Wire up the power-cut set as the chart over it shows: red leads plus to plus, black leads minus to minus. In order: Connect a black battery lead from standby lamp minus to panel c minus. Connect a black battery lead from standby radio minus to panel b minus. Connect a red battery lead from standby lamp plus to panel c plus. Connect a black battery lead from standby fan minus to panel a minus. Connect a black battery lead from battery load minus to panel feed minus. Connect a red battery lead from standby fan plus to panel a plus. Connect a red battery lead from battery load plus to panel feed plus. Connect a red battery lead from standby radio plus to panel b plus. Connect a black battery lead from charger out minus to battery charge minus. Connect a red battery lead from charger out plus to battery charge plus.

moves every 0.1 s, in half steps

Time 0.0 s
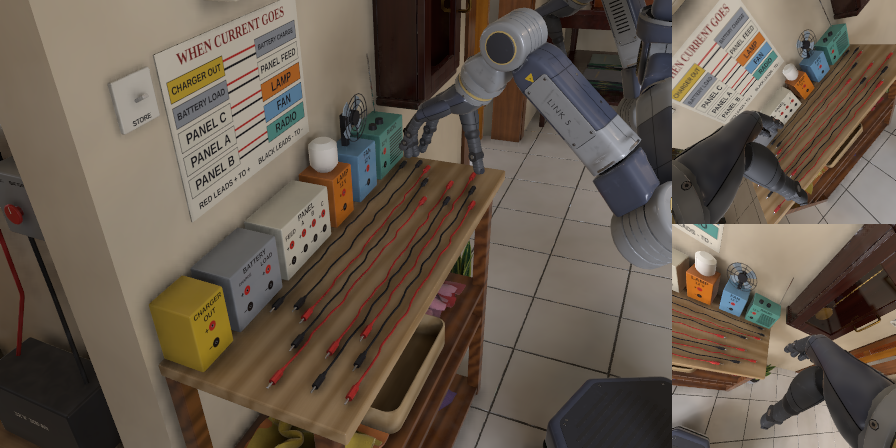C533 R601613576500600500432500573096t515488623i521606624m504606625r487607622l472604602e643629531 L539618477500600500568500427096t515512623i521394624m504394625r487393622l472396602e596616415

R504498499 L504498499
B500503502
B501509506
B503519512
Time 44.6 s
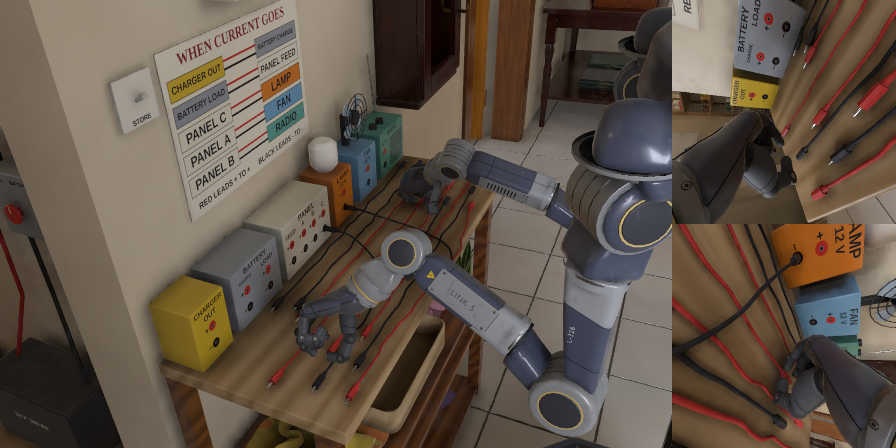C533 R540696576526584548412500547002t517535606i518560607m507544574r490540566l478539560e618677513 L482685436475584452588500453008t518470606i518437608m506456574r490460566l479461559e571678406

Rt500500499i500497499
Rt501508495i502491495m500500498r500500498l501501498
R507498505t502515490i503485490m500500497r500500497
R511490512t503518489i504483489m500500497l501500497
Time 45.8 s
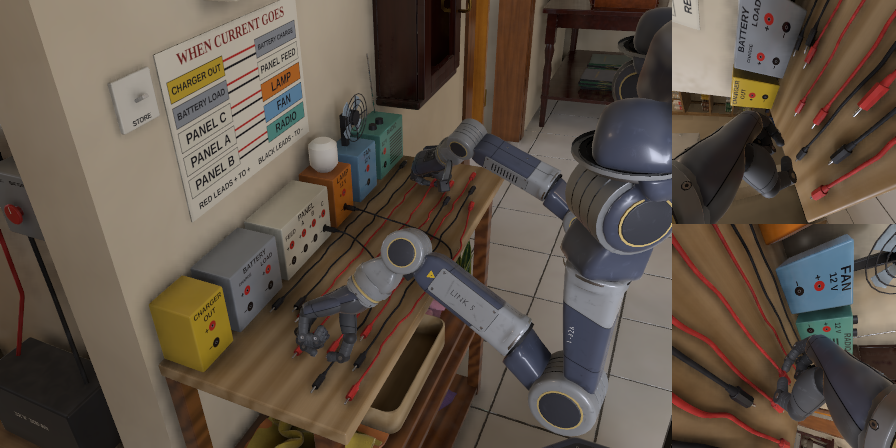C533 R549693594526584548412500548001t518535606i520558608m507544565r490541558l479540553e618676516 L482685436474584452588500453008t518470606i518437608m506456574r490460566l479461559e571678406

R517508527
R512510519r499501499l500501499
R508508511
R506506508
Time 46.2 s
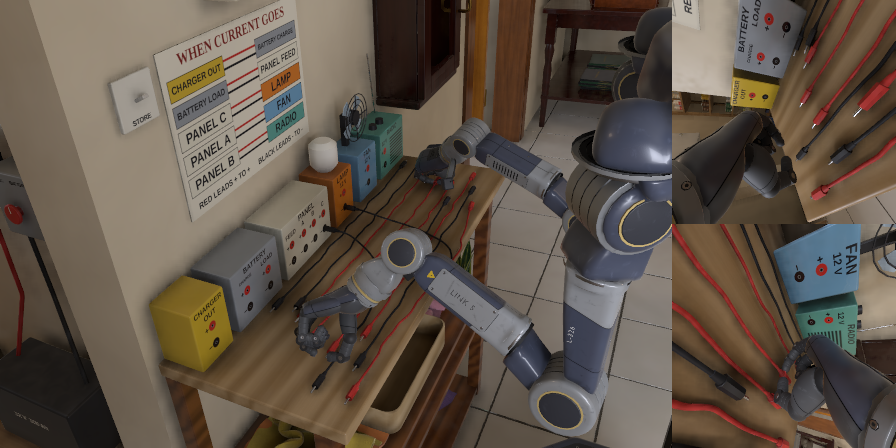C533 R552695599526584548412500548001t517535606i520558608m507545563r490542557l478541551e618676517 L482685436474584452588500453008t518470606i518437608m506456574r490460566l479461559e571678406

R505506504t502510494i501489493r500502499
Rt502512493i501487492
Rt503514492i502486491
R504506498t503516491i501484489
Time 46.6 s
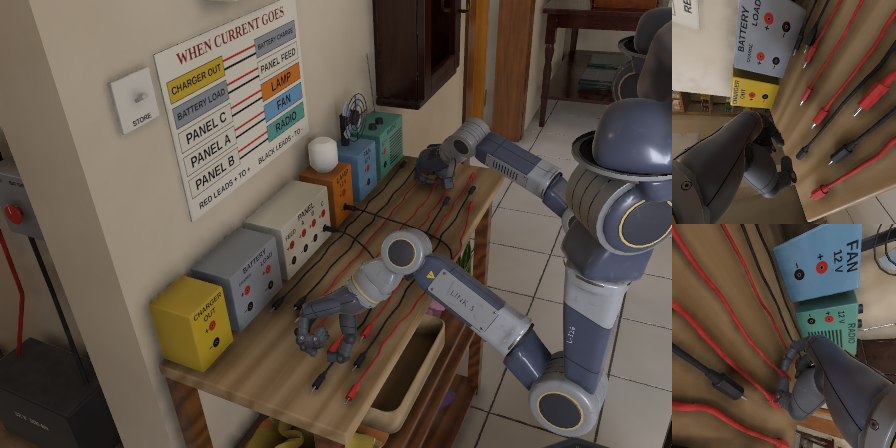C533 R552695599527584548412500548000t516536605i522558608m507545563r490543556l478542551e618676517 L482685436475584452588500453008t518470606i518437608m506456574r490460566l479461559e571678406

Rt504517490i501482487
Rt503512493i502487491
Rt501503498i501496498
Rt500499500i500501500
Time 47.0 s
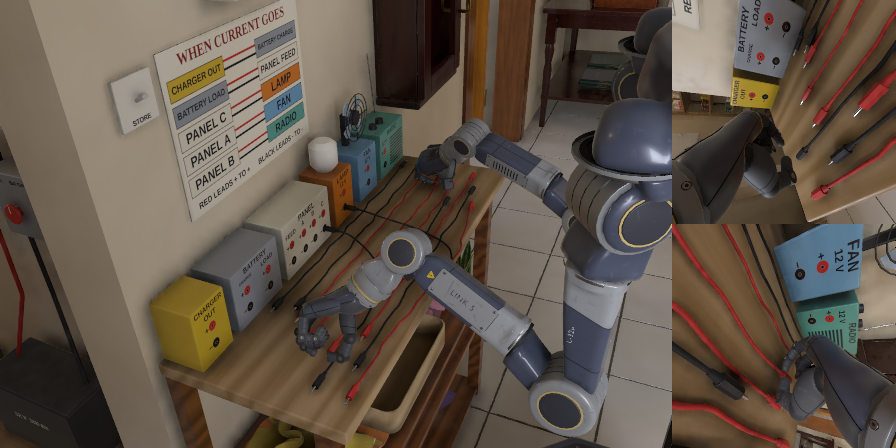C533 R552696599526584548412500548000t516536605i521558609m507545563r490543556l478542551e618676517 L482685436474584452588500453008t518470606i518437608m506456574r490460566l479461559e571678406

Rt500497500i499503500
Rt501495502i500504500
R502500499t500496501i500504500
Rt500496500
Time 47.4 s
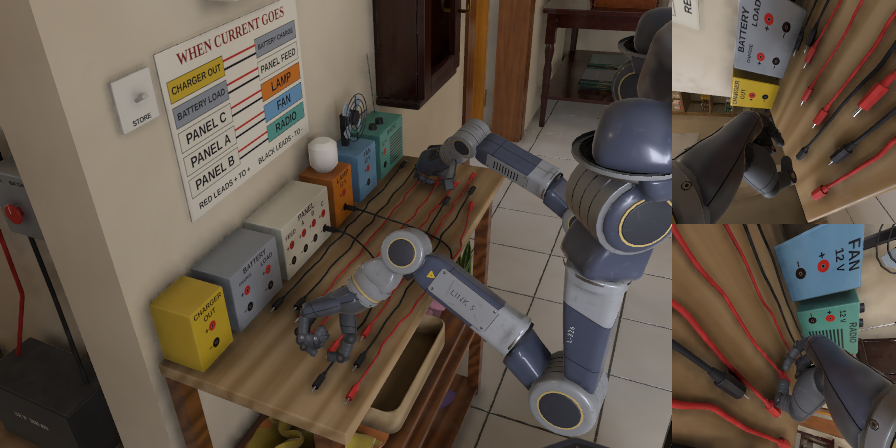C533 R552696599526584548412500548006t516532606i520561608m507545563r490543556l478542551e618676516 L482685436474584452588500453008t518470606i518437608m506456574r490460566l479461559e571678406

Ri500503501
R502498499t501498499
R502492499t501500500i500502500
R503478496
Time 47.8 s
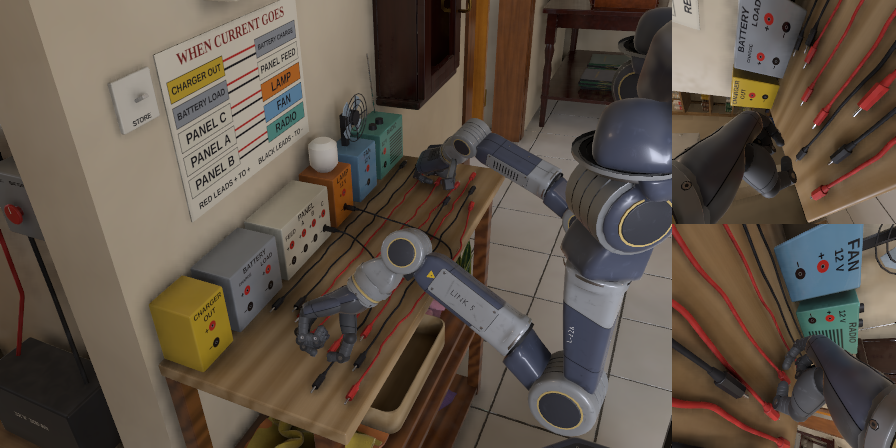C533 R552695599526584548412500548010t516529605i520564609m507545563r490543556l478542551e618676517 L482685436474584452588500453008t518470606i518437608m506456574r490460566l479461559e571678406

R502452490500498500500t501501501m500499502r500499502l500500502
R500436475i499500500m500499506r500498503
R502440447500498500500i498499500m500498507r500498507l501498505
R503460424500498500500m500499507r500500504l500499503
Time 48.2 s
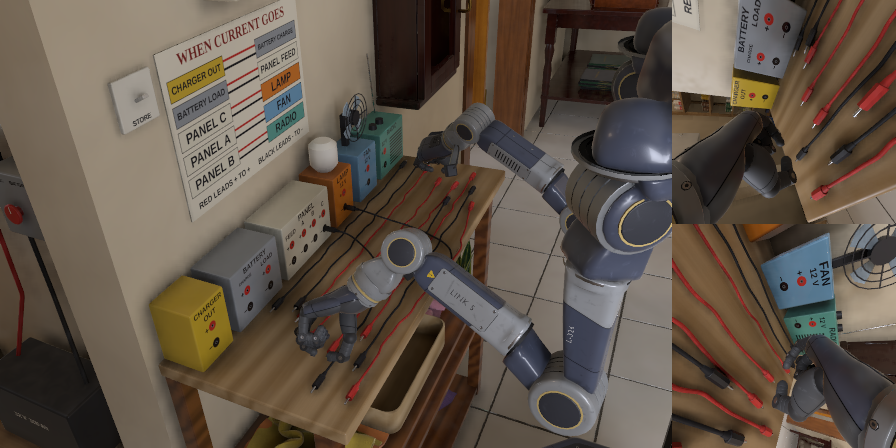C533 R552684593526584548412500547009t517530606i519564608m507543568r490541559l478541554e617676517 L482685436474584452588500453008t518470606i518437608m506456574r490460566l479461559e571678406

R504490408500498500500m500500505r500499503l501497504
R504512405500498500500m500501504r500500502l501499503
R506516425
R504510451500498500500r500500502
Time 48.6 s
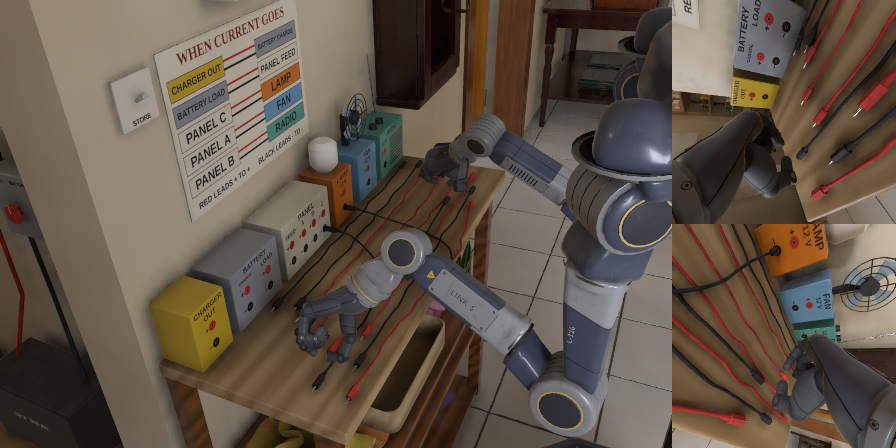C533 R553684575525584549411500546008t517530606i518564608m507543574r490541563l479539558e624678508 L482685436475584452588500453008t518470606i518437608m506456574r490460566l479461559e571678406

R501504477r500500502l500500501
Rl500500501
Rr500499501
Rr500499501
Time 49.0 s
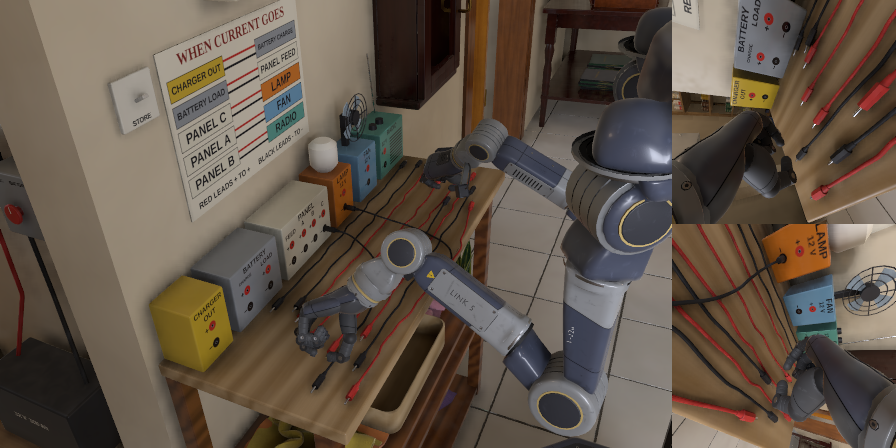C533 R553685572524584549411500545008t517530606i518564608m507544574r490540566l479539559e625678507 L482685436475584452588500453008t518470606i518437608m506456574r490460566l479461559e571678406

hold
R502500499
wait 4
R504512503 L500512496
R505526506 L499524494
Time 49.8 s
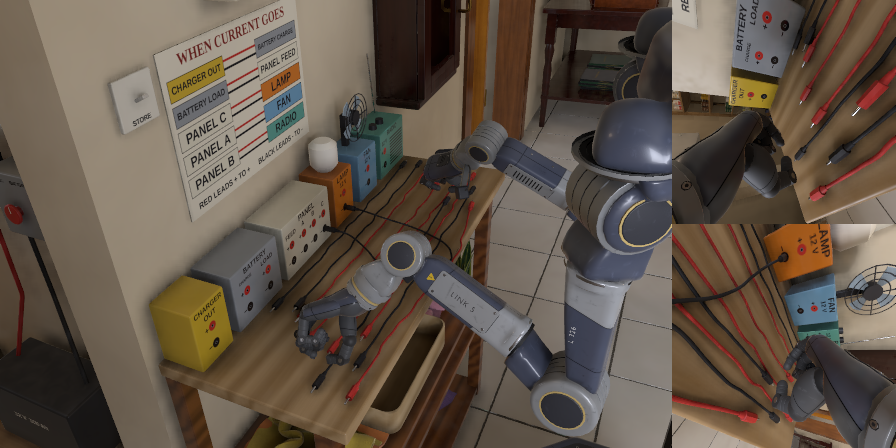C533 R553687572524584549411500545008t517530606i518564608m507544574r490540566l479539559e626678507 L482687435475584452588500453008t518470606i518437608m506456574r490460566l479461559e572678406

R506538508500502500500 L497538490
R506544508 L496544488
R505536506 L498536492500498500500
R504522503 L500522496
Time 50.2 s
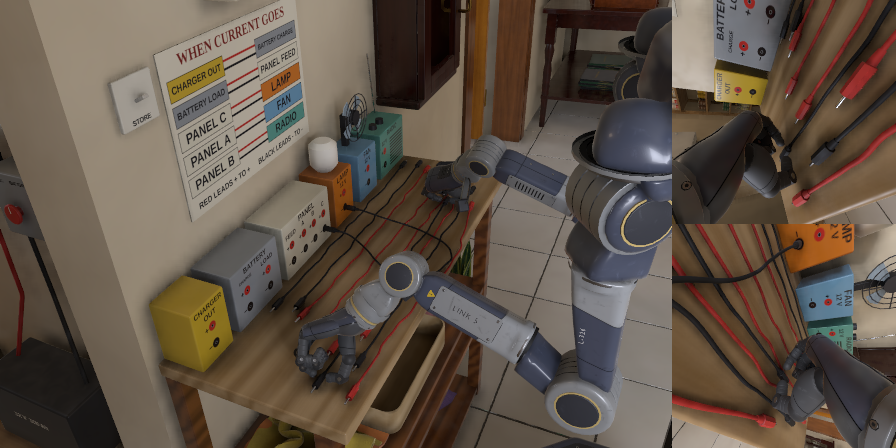C533 R554695574525584549411500546008t517530606i518564608m507544574r490540566l479539559e629678504 L481695434475584451589500454008t518470606i518437608m506456574r490460566l479461559e577678406

R500510500 L502512499
R502506499 L502506499
R502506499 L500504500
hold
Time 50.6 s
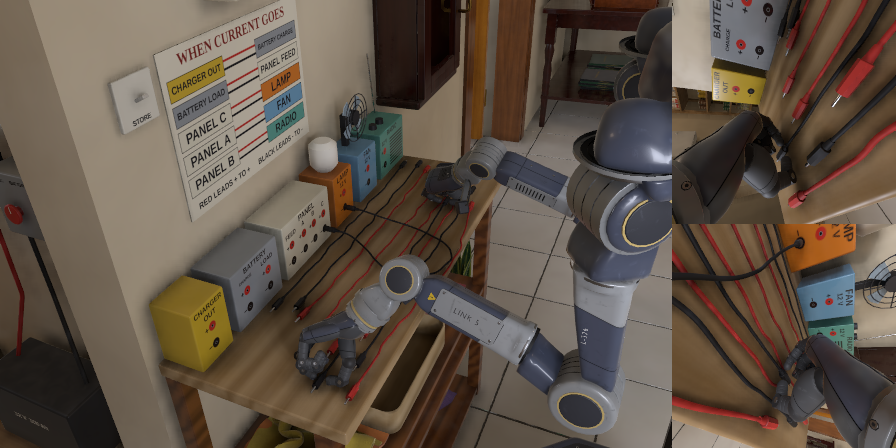C533 R554696574524584549411499546008t517530606i518563608m507544574r490540566l479539559e629678504 L481696433475584452589500454008t518470606i518437607m506456574r490460566l479461559e578678406

Rt501500501 Li500499500
hold
Rt501504501i500496500 Lt500500501i500499501
Rt500505500i500495500
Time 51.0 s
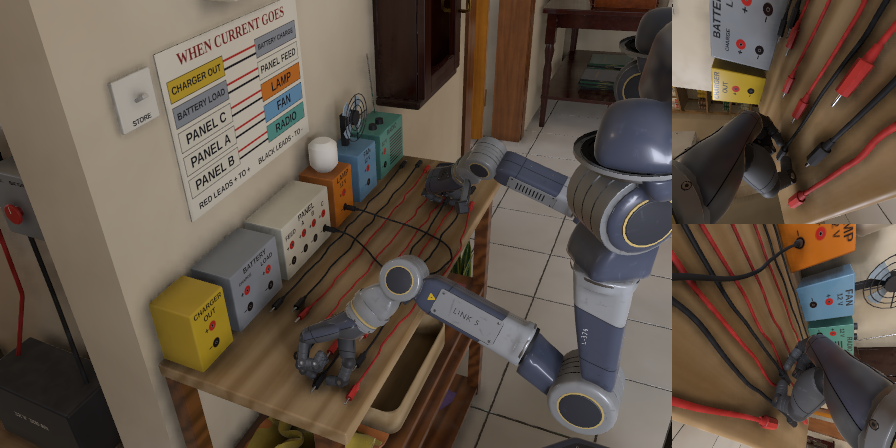C533 R554696574524584549411499546007t517531607i518562608m507544574r490540566l479539559e629678504 L481696433475584452589500454008t518470606i518437607m506456574r490460566l479461559e578678406

hold
Ri501495500 Lt500500501
Rt501502500i501495500
Rt501502500i500497500 Li500498501
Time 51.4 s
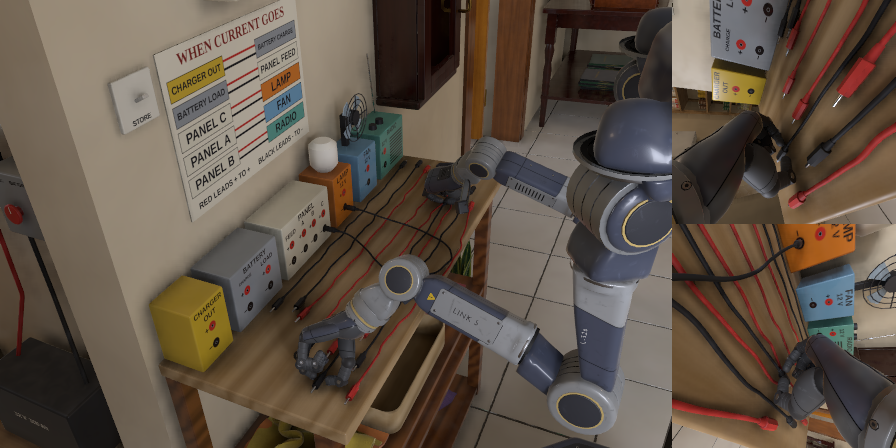C533 R554696574524584549411499546001t517535606i518558608m507544574r490540566l479539559e629678504 L481696434475584452589500454008t517469606i518437607m506456574r490460566l479461559e577678406

Rt501501499i500496498 Li499498501
Rt502510495i502489494m500500498r500501498l500500498
R504508498t503517490i504483489m500500497r500500497
Rt503519488i504481488m500500497l501500497
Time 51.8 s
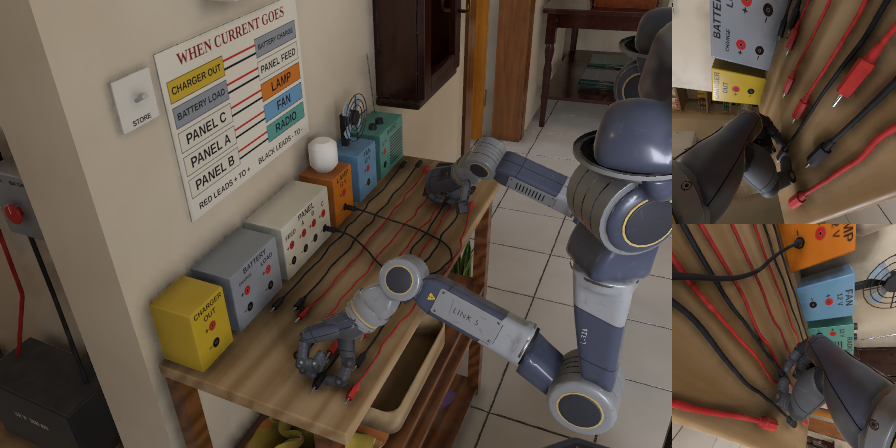C533 R554696574524584549411499546001t517535606i518558607m507544572r490540564l479539558e629678504 L481696434475584452589500454008t517469606i518437607m506456574r490460566l479461559e577678406

R501504497t503520488m500500497r500500497 Lt500501501
R499494498m500500497r500500497l501501497
R494482501i504480487m500500497r500500497 Lt501501501
R483478507t503521487m500500497r500500497l500500498 Li499498502
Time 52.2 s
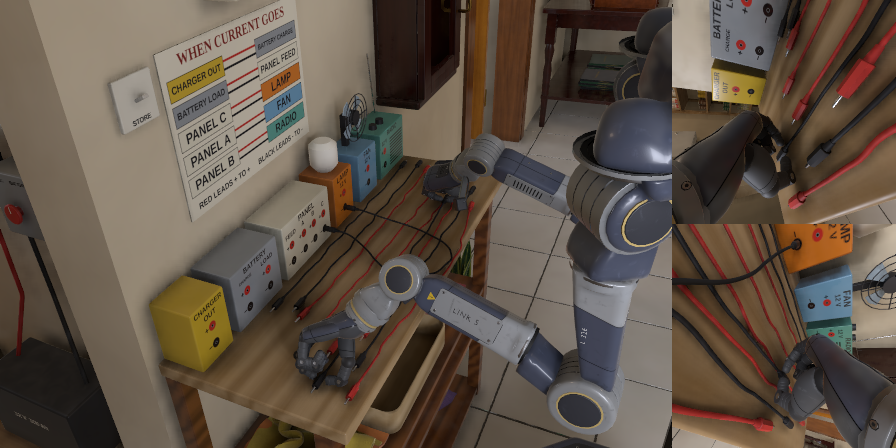C533 R553694575525584549411500546001t517535607i519557608m507544568r490540560l479540554e628678505 L481696434475584452589500454008t517470607i518437607m506456574r490460566l479461559e577678406

R476486510m500500497r500501497l500500498
R471494513 Lt501501500
R467496515m500500497r500501498l500501498
R468498512
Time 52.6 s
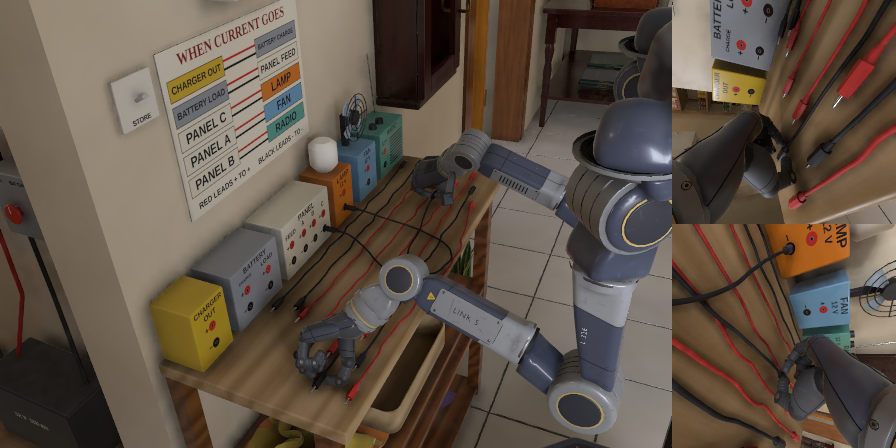C533 R546693578525584548411500546001t517535607i519557608m507544565r490541558l479540552e622678510 L481696434475584452589500454009t517470606i518436608m506456574r490460566l479461559e578678406

R473500509
R483508507m500501499r499501499l500501499 Lt501500500
R491514505
R498510501
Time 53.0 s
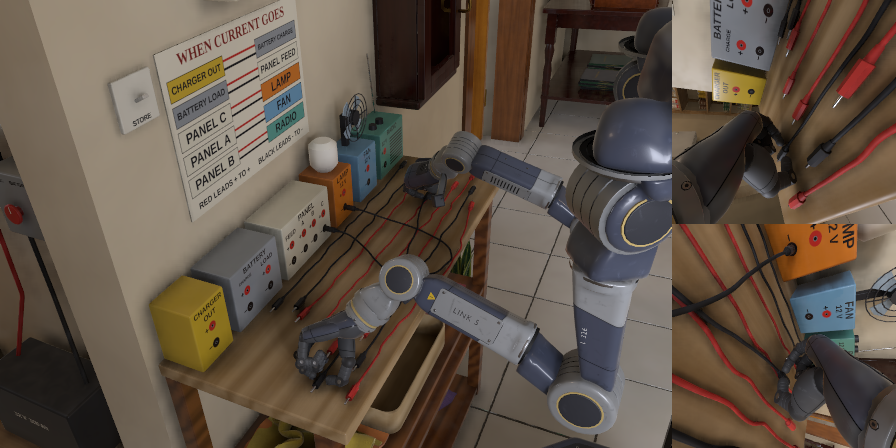C533 R543694579525584548411500546001t517535607i519557608m507544563r490542557l478541551e619677512 L481696434475584452589500454009t518470606i518436608m506456574r490460566l479461559e578678406

Rr500501499
hold
R500500500
hold
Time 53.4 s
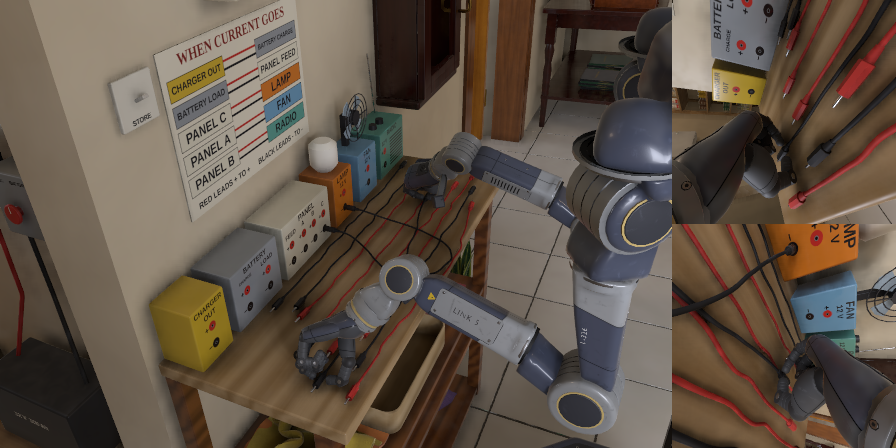C533 R542695579525584549411500546001t517535607i519557608m507545563r490543556l478541551e619677512 L481696434475584452589500454009t518470606i518436608m506456574r490460566l479461559e578678406

hold
hold
Rt502514492i502486492 Lt500500501
Rt500504498i500496498
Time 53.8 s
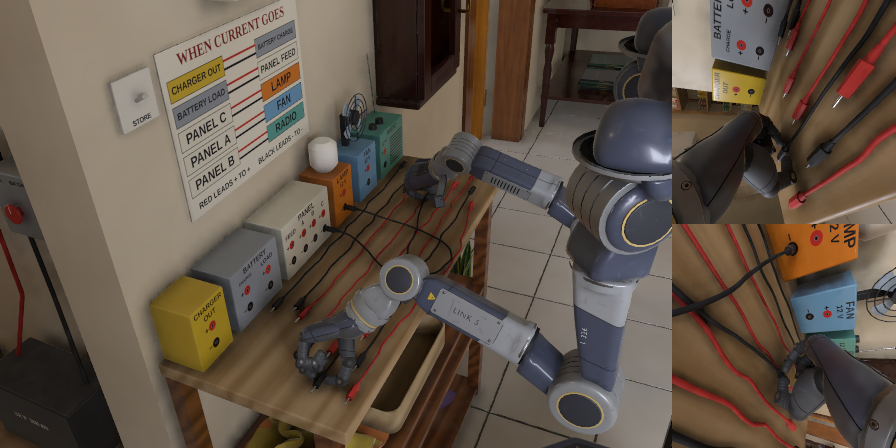C533 R542695579525584549411500546001t517535607i520557609m507545563r490543556l478541551e619677512 L481696434475584452589500454009t518470606i518436608m506456574r490460566l479461559e578678406

Rt500499500i499501500
Rt500497500i499503500 Li500498501
Rt500495501i500504499
Rt500497500i500503500
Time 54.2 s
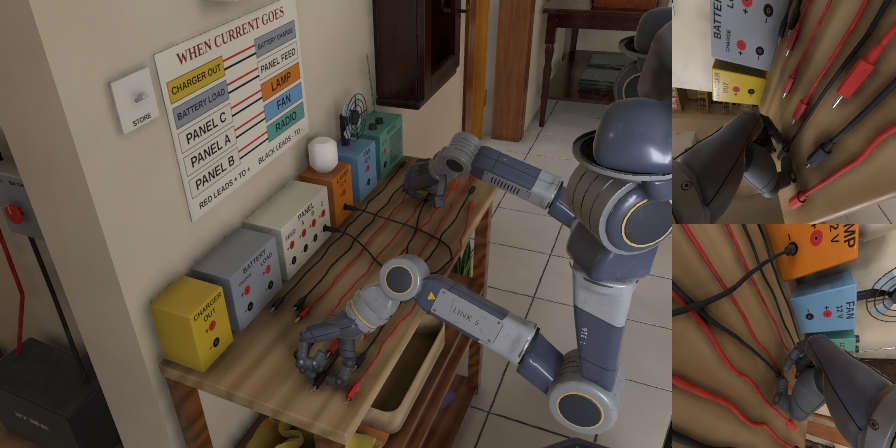C533 R542695579525584549411500546006t517531607i519560608m507545563r490543556l478541551e619677512 L481696434475584452589500454008t518470607i518436608m506456574r490460566l479461559e578678406

Rt500500499i499503500m500499504r500500503l500500502
Rm500500506r500499504l500499503 L502504499
Rt501501499m500500506r500498507l501498506 Lt499500500
R503504501i500500499m499500506
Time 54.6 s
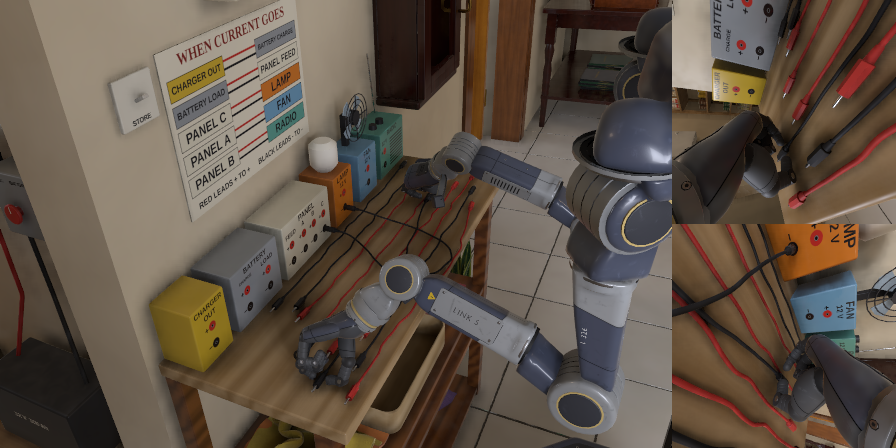C533 R542695579525584549411500546006t517532606i518562608m507544569r490541562l479540556e619677512 L481696434475584452589500454008t517470607i518436608m506456575r490460566l479461559e578678406

R504508503r500499504l501499504 Li499499500
R504508503r500500502l500500502
R501504502m500500501
R500502500 Lt501500500
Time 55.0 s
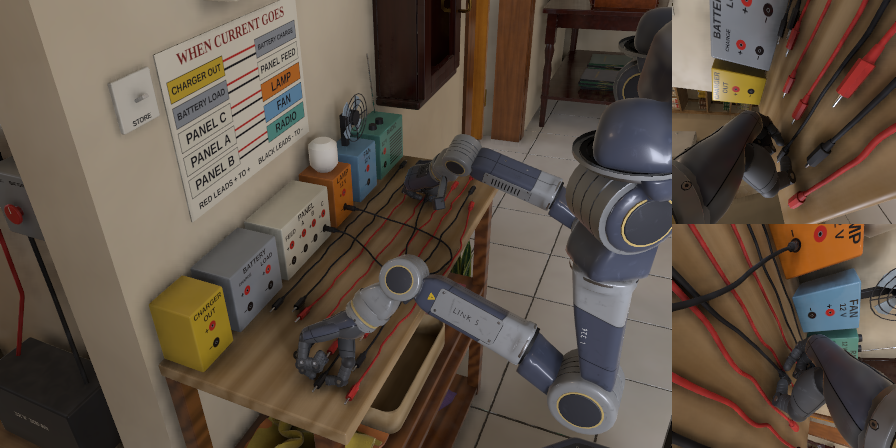C533 R543696580525584549411500546006t517532606i518562607m506544572r490541564l479539558e619677512 L481696434475584452589500454008t517469606i518436607m506456575r490460566l479461559e578678406

hold
Ri500500501
Rt500500501 Lt501501500
hold
Li500499501
hold
Rt500505500i500495500m500500502r500500502l500500501 Lt500496501i500504501
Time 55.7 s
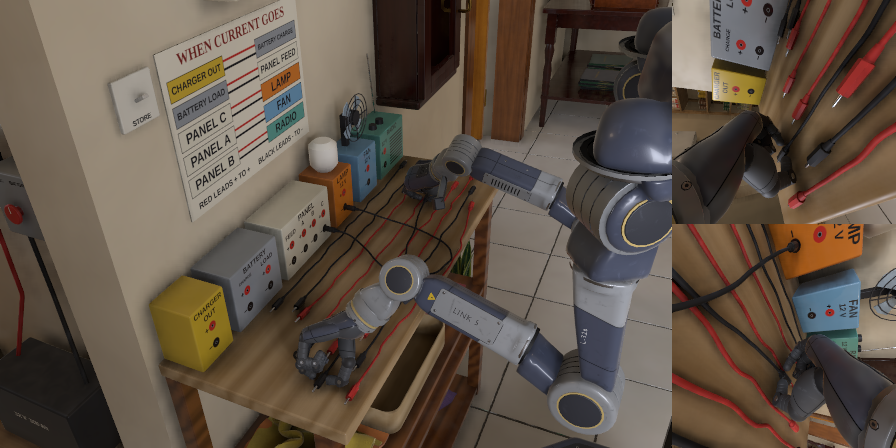C533 R543696580525584549411500546005t517532607i518561608m506544572r490541565l478539558e619677512 L481696434475584452589500454009t518470606i518436607m506456575r490460566l479461559e578678406

hold
Lt500496500i501505500
Rt501498500i501495500 Li501505500
R504504498t501501498i501496498 L504506498t500498500i501505500
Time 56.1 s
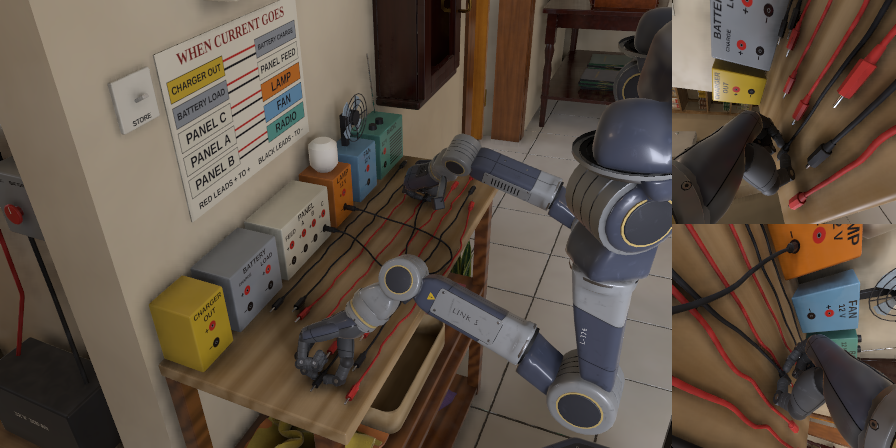C533 R542696580524584549411499546002t517534607i518559609m506543574r490541566l478539559e619677512 L480696434475584452589500454002t517466606i518441608m506456575r490460566l479461559e578678406

Rt501510494i502489494m500500498r500500497l501500498 Lt500499500i500505500
R504502498t502519489i504483488m500500497 L504502498t501496497i501505497m500500499r500500499l500500499
R502494499t502520488i504481487m500500497r500500497l501500497 L504496498t502489493i503512493m500500497r500500497l500500497
R502484499m500500497r500500497 L504486498t503482488i504517488
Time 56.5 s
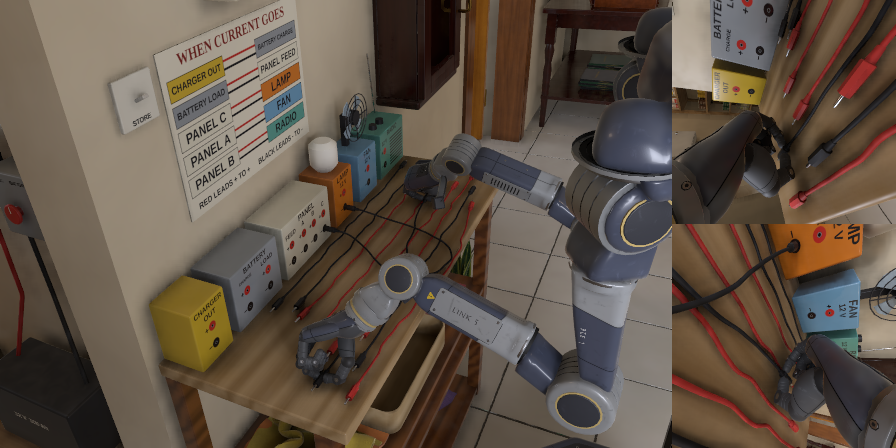C533 R543696580525584548411500546001t517535606i519558608m506543571r490541563l479539557e619677512 L481695434475584452589500454000t518465605i522443607m506456573r490460564l479461557e577678406

R502472499t503517491i504484490m500500497r500500497l501500498 L502474499t501486492i501514491m500500497r500500497l501499497
R502464499t502512494i502487492m500500497r500500497l500500498 L502464499t501489495i498512494m500500497r500500497l501499498
R502458499t503509496i502490494m500500497r500500497l500500498 L502456499t502492496i500509495m500500497r500500497l501499498
R502464499t502509496m500500497l500500498 L502464499m500500497r500500497l500500498
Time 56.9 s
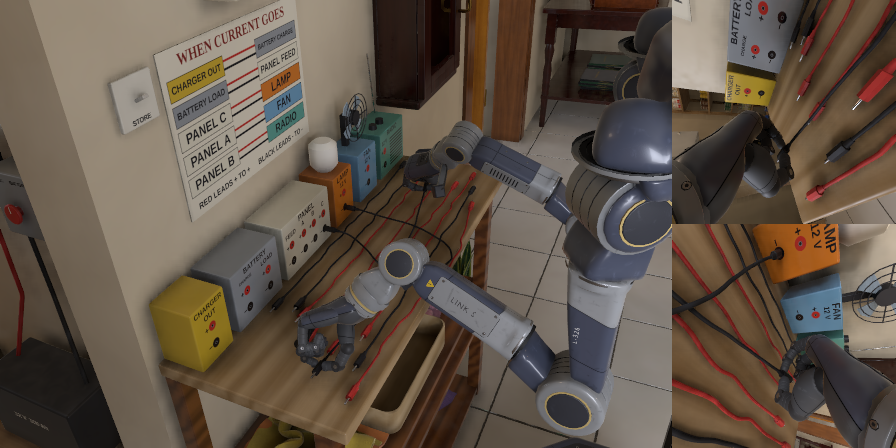C533 R543688580525584549411500546000t516536605i521557609m506544567r490540560l479539554e617677514 L481688434475584452589500454001t518465606i518442608m506456569r490460561l479460555e574678406

R502480499m500500497r500501497l500501498 L502482499m500500497r500500497l500500498
hold
Ri501490494m500501497l500501498 Lm500500497r500499498l500499498
Rr500501498
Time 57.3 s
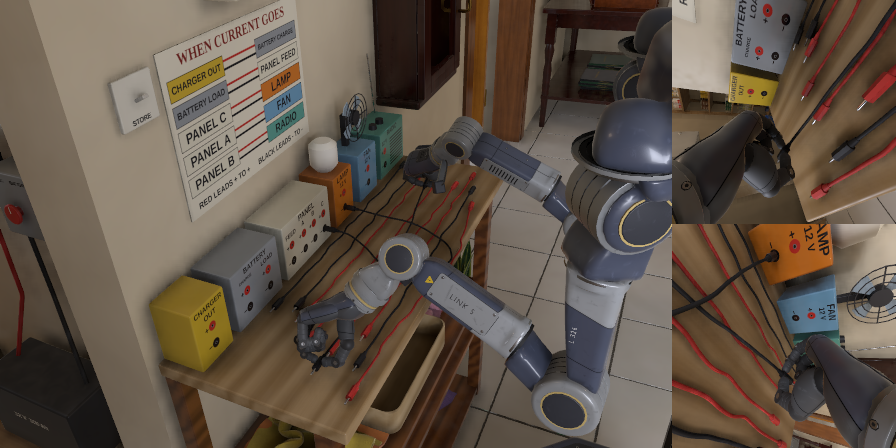C533 R543686580525584549411500546000t517535606i518558608m506544564r490541557l478541552e616676514 L481687434475584452589500454001t518465606i518443608m507456565r490460558l479459552e572678406

Lm500500497r500499498
hold
R501502502r499501499l500501500
Lm500499499r499499499l500499499
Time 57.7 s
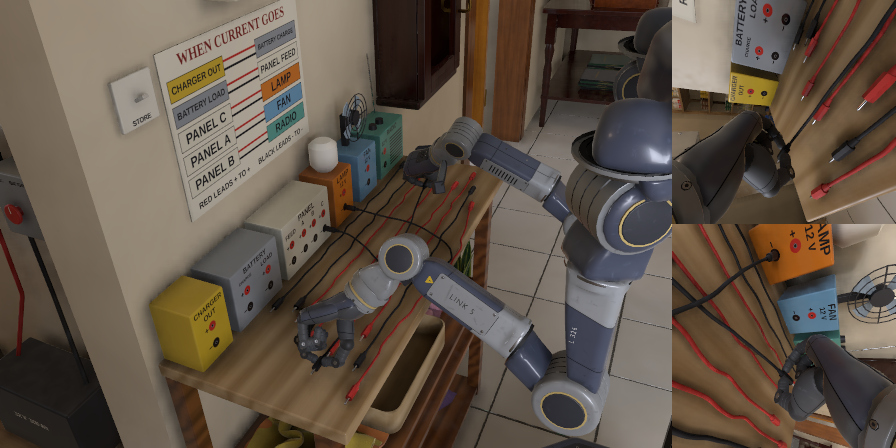C533 R543687580525584549411500546001t517535606i518557608m506545563r490542556l478541551e616676515 L481687434475584452589500454000t518465606i518443607m507456563r490459557l478459552e572678406

hold
R502498499
Lr500498499
hold
